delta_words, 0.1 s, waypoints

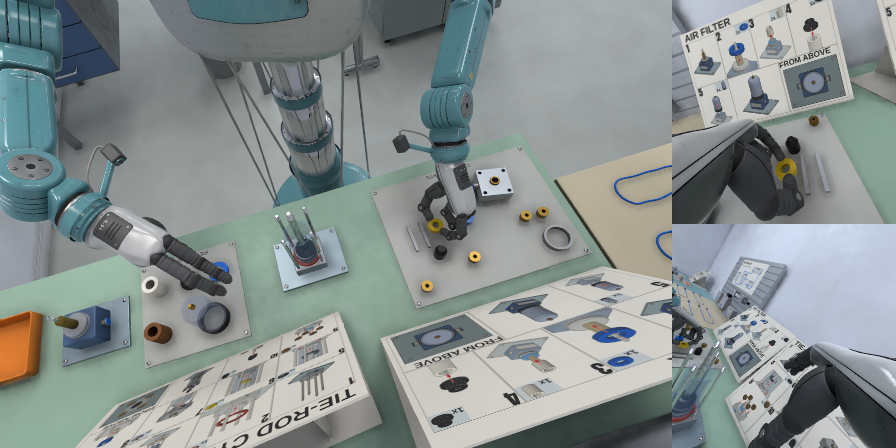R -236 465 169, 46 88 -11, 71 -44 -55, 96, tips 15 -12 123, 21 106 124, 4 106 125. L 125 650 297, -31 92 -23, -59 0 81, 13, tips 18 -27 107, 18 -65 108, 7 -45 63. Base. Camera 669, -9 90 43, 99 10 0

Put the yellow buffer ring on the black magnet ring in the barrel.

R near 1t500500500i500500500m500500500 L left 5 up 27 near 1 tipaway 0 close 13t499497498i501506498m500500500 B500500500
